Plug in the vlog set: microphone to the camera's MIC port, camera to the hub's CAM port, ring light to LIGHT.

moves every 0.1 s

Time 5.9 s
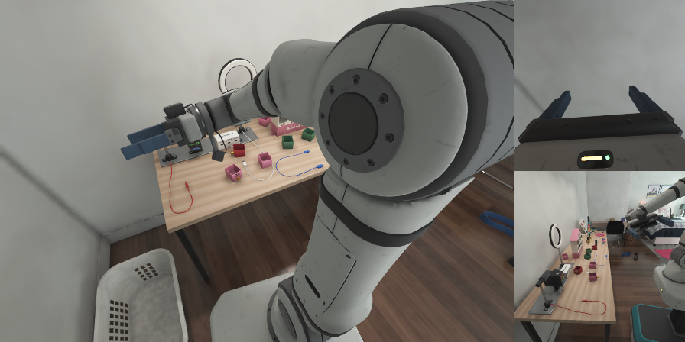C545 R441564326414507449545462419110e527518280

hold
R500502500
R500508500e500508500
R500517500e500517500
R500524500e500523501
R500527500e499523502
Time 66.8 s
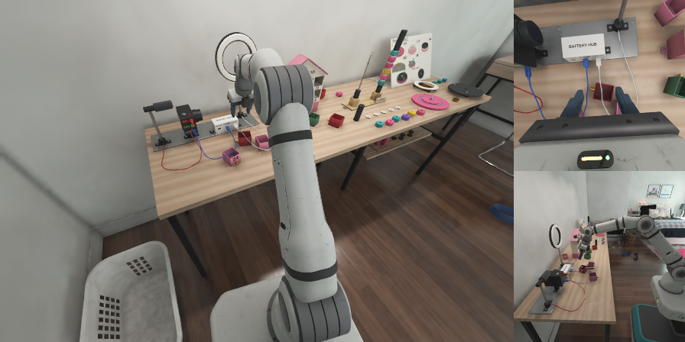C545 R484618448485594532590500544060e514544341

hold
hold
hold
hold
hold
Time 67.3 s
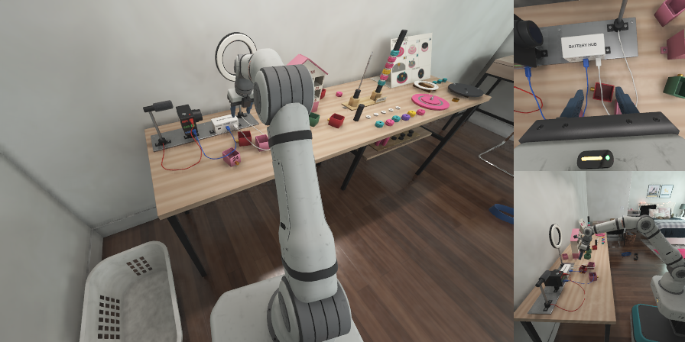C545 R484618448485594532590500544060e514545341

done
